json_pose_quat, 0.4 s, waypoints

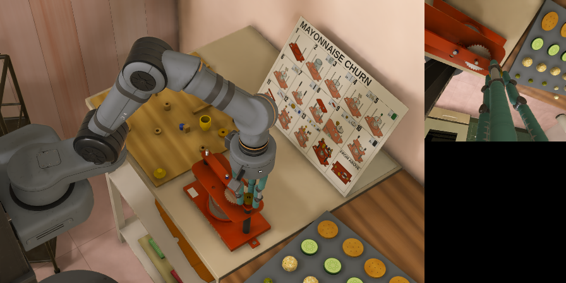R 457 -289 983, 0 0 -100, 95 -31 0, 27. Base. Camera -110 -977 2265, 35 53 -77, 83 -55 0
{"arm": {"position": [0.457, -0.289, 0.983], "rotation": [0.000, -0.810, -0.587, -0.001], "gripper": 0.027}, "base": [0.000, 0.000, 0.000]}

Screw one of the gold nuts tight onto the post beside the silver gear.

{"arm": {"position": [0.456, -0.288, 0.976], "gripper": 0.019}}
